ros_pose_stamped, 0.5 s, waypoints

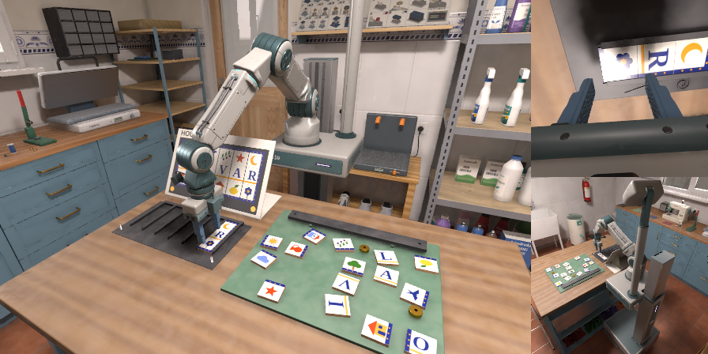R 655 -33 62, -5 0 -100, -100 -1 5, 57. Base. Camera 1148 423 531, -79 -44 -43, -47 88 -3
pose: {position: {x: 0.6552, y: -0.0328, z: 0.0624}, orientation: {x: 0.710, y: -0.704, z: -0.018, w: 0.015}}
gripper: {position: 0.0568}
base: {forward: 0.0000, left: 0.0000, turn_left: 0.000}

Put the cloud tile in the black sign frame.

pose: {position: {x: 0.6436, y: 0.1148, z: 0.0685}, orientation: {x: 0.643, y: -0.766, z: 0.000, w: -0.003}}
base: {forward: 0.0002, left: 0.0000, turn_left: 0.000}
